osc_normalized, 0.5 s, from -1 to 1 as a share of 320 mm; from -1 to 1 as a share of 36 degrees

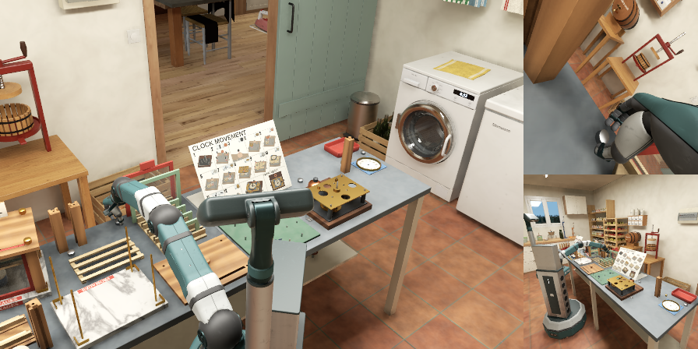R 585 -555 28, -9 -13 -99, 82 -57 0, 35, tips 15 22 125, 21 71 125, 4 72 125. Base. Camera -141 862 1186, 10 -84 -53, -99 -14 3

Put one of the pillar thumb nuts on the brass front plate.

[-0.001, 0.001, -0.020, 0.000, 0.000, 0.000, 0.48, 0.000, 0.022, -0.003, 0.000, -0.014, 0.001, 0.000, -0.016, 0.000, 0.000, 0.000, 0.000]
